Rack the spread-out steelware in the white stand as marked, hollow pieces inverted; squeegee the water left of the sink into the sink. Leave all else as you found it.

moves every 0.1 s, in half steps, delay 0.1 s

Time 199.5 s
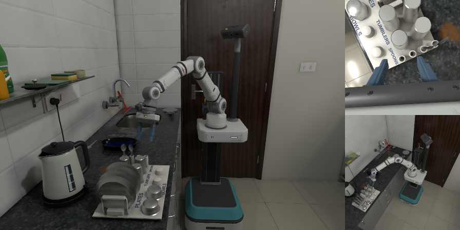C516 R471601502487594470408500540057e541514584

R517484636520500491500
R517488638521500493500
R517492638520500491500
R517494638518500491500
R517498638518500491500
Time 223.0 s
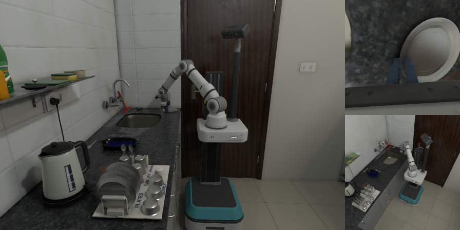C516 R492641754513595529538468587010e533527684

R500484500
R502464500
R501450498
R500442498
R498442499500500500497
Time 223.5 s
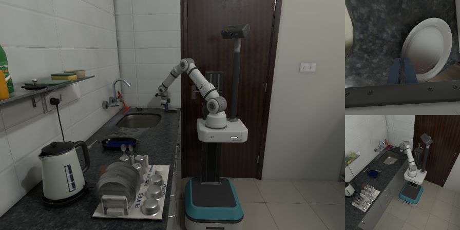C516 R492633754513595529538468587007e536523681

R500442500
R499442496
R499438486497498503500
R495434472495496505500
R495428446494494508500
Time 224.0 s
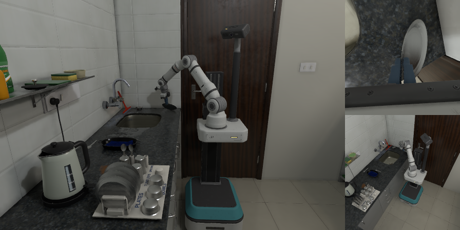C516 R491616752512595528538470587004e541515675

R492426417492494510500
R491428395491492513500
R490436383491490513500
R489444377491492513500
R488448373490492511500
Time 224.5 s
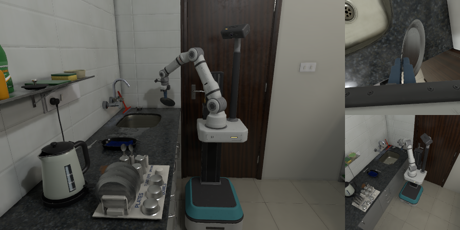C516 R489598728500598522534480592004e554502656

R487452371490492511500
R487456371490492511500
R489460369492492510500
R489464369492494510500
R488466367492494508500
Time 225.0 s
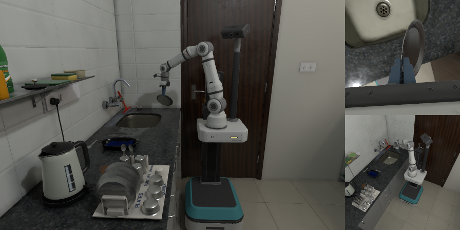C516 R486586693489598514529490595004e568494639

R486468367492492508500
R486470367492492508500
R488470365492494510500
R488474365492494510500
R488476365492494508500
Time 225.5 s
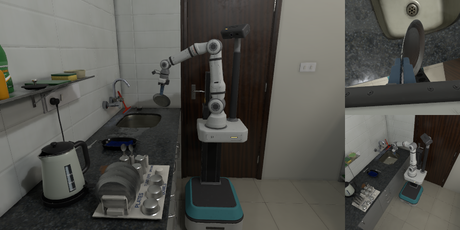C516 R483578658480598507523498597004e581492630

R486478366492494508500
R486480374492494508500
R493488419495496505500
R497494470
hold
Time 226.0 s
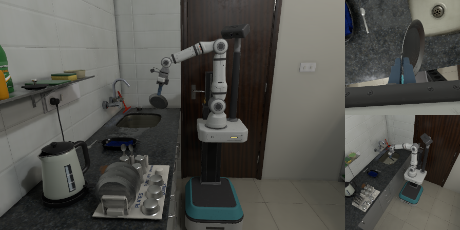C516 R481573630474597501519504598004e586492629

hold
R493492446497498505500
R488482390494496508500
R487480363494494510500
R487484363494492510500
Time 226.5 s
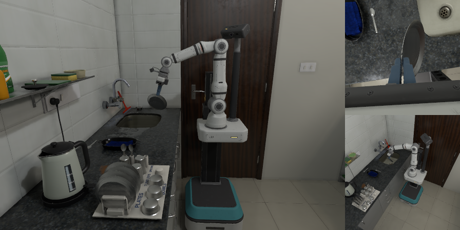C516 R479571615471596498517507598004e585492629

R487486363492492508500
R487486363492494508500
R487490363492494508500
R487490361492494510500
R487492361492494508500
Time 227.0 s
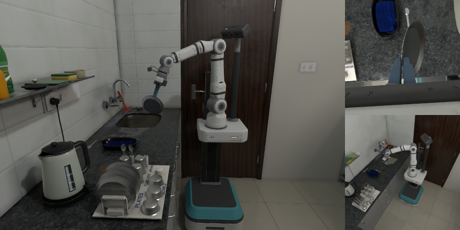C516 R476568579464593491510514598004e577493624

R487494361492492508500
R487496361492492510500
R487496363492494510500
R487498361492494510500
R487502361492492510500
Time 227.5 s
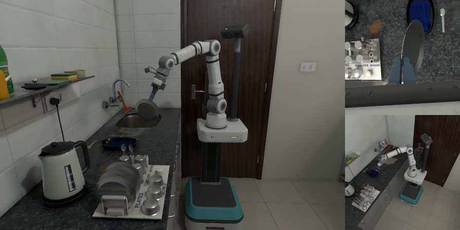C516 R473566543457589483503521598004e566496611

R489504361492492510500
R487506363492492510500
R487508363492492510500
R487512361492492510500
R487514363490492511500
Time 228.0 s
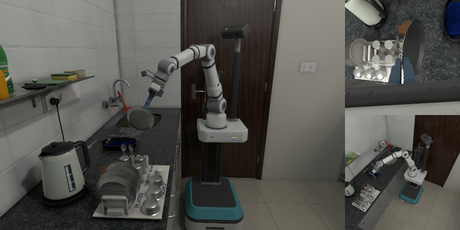C516 R470568506451583474495527596004e555505591

R487518363491492513500
R488522365491492513500
R488526365489492513500
R486534367489490513500
R488540373489490515500
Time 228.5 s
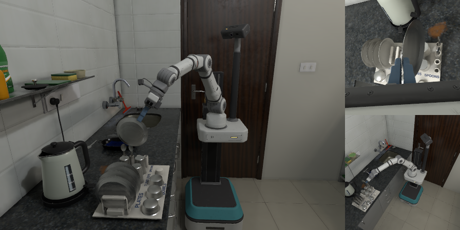C516 R467573470445576464485533593004e547522568

R490542391489490515500
R492540416491492513500
R493528446494494508500
R494518468495496505500
R499506486
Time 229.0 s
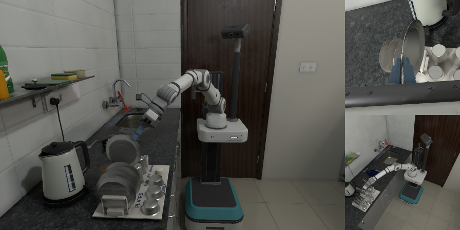C516 R465583448441567455475538589004e544538555

hold
hold
hold
R500506500500498502490
R502516500
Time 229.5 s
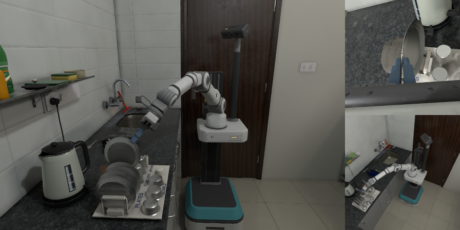C516 R465584447441566454474538589004e544538555

R502534500
R500552500
R500562500
R500564502
R500556502
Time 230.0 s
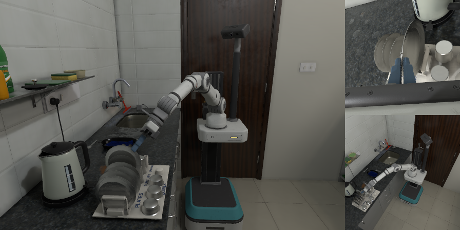C516 R465596446441566454473538589003e544540554

R500546500
R500530500
R500516502
R500506502500500498500
hold
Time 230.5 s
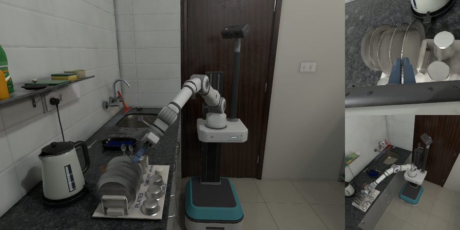C516 R465605447441566454473538589003e543543552

R500500500
hold
R500500500500500500510
hold
hold
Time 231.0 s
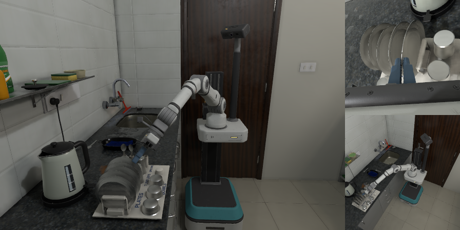C516 R465605446441567454474538589010e543543552

hold
R502498501
R508490506
R515480513
R518470524501500498500
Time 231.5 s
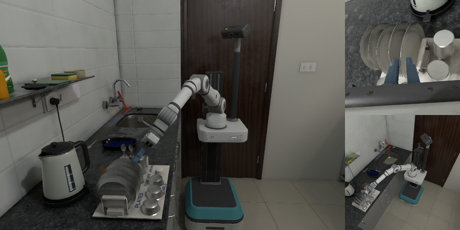C516 R466604447441567454474538589013e544540554

R517466535504500493500
R500466558508502484500
R485472582510504475512
R470484606513504468500
R466496622514502466500
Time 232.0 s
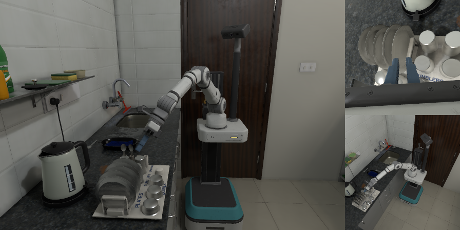C516 R466596462451577459480536591014e543528564

R463510626515502468500
R461520627515504470500
R461528627514504472500
R461530627512502474500
R463534626513502476500
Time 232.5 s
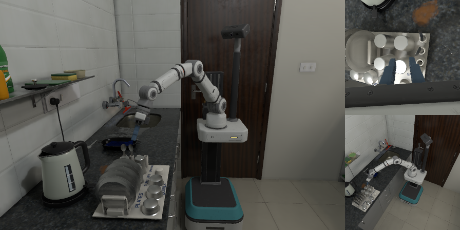C516 R456601496474592470492528596025e534522579

R462536623511502477500
R462538623511502477500
R462538624511502477500
R464540622511504477500
R463540620511504477500
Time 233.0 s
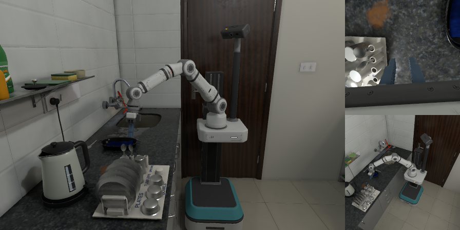C516 R446610529494598480498520598025e522524590

R463538620511502479500
R464538622511502479500
R464538622511502477500
R464538622511502477500
R464534622511502477500
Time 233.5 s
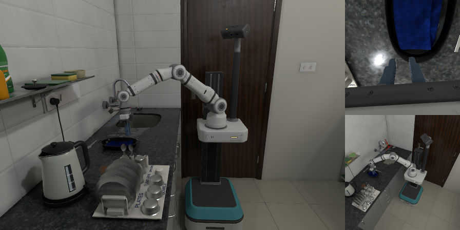C516 R436621561514598489504511599025e508534601

R465530618511502479500
R469526602510502481500
R475520582508502484500
R483512558507500488500
R490506535504500493500
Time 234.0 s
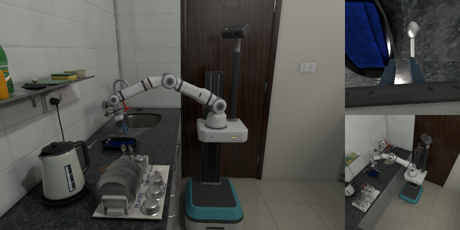C516 R428628588531595496507502600025e497549610

R497502513
R499500504
hold
hold
R504518499501500498500
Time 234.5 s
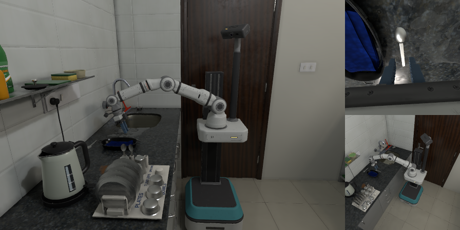C516 R427628591533594498507500600025e496550611

R510538498
R510552498
R510552500
R508542500
R504526499
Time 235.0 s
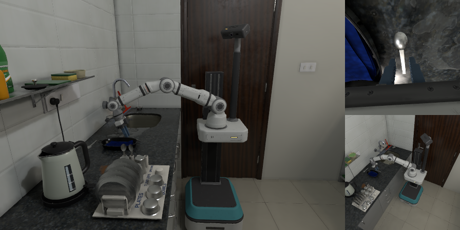C516 R429639591535594498507499600025e495553610

R502510500
hold
hold
R500502500500500500474
hold
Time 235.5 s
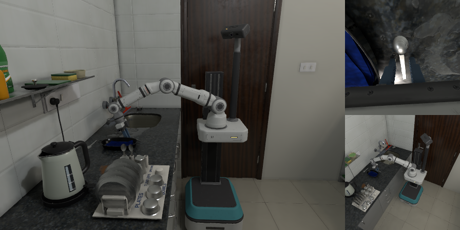C516 R430641591534594498507500600025e495553610

hold
hold
hold
hold
hold
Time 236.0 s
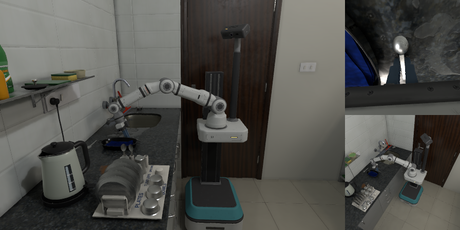C516 R430641591534594498507500600009e495553610

hold
R500488500
R502472500
R504454491501500506500
R507442478501500514500
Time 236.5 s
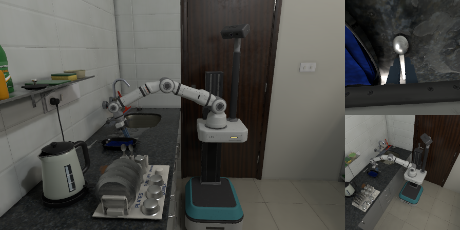C516 R430637591534594498507500600009e496550610

R516434455502500524500
R525430432502500534500
R533434409504500540500
R536442396502500541500
R538454388501500539500
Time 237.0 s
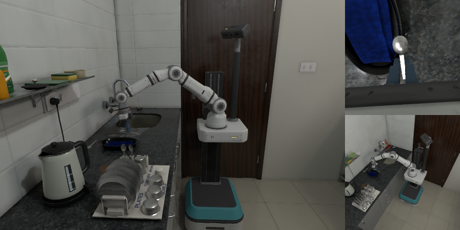C516 R436620574506600500507499600009e515525602

R542462385503500538500
R543470382503500536500
R545474380502500534500
R543478380502500534500
R545480380500498535500
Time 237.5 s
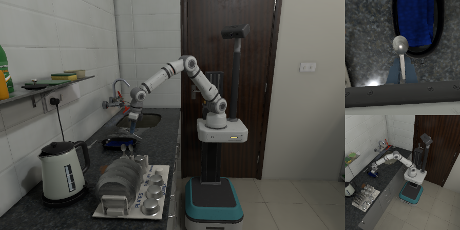C516 R447612543472596503508499600009e533516589

R545482380500498535500
R545482380502500534500
R543480380502500534500
R542478385502500533500
R538478402501500531500
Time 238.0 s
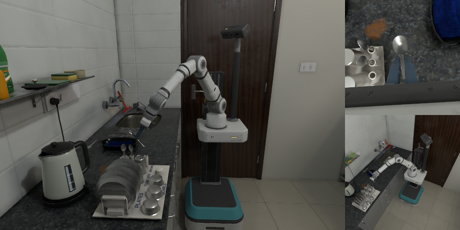C516 R459606511443582505507499600009e545519573

R530480421500500527500
R520484446500500518500
R511488469500500510500
R505496486
hold
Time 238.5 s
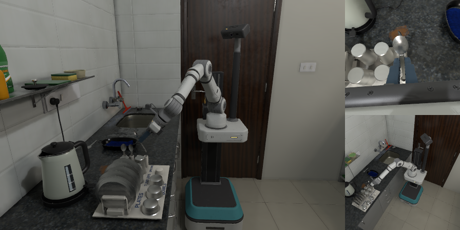C516 R466602494430571505507500600009e549524565

hold
hold
hold
R491504504502500533500
R483508506505500565500
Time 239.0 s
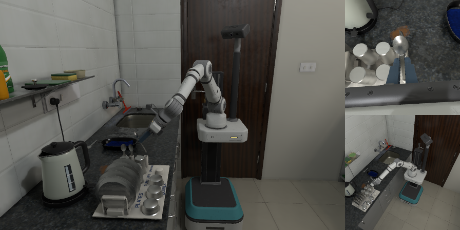C516 R465602495428569506507500600009e549524565

R488512501506498575500
R493514498502498549500
R500516498
R500516502
R500518500
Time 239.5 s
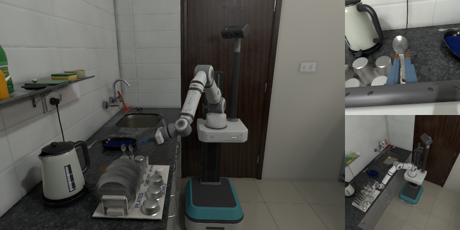C516 R463606495406534506507500600009e550530558

hold
hold
R500498502
hold
R500502500
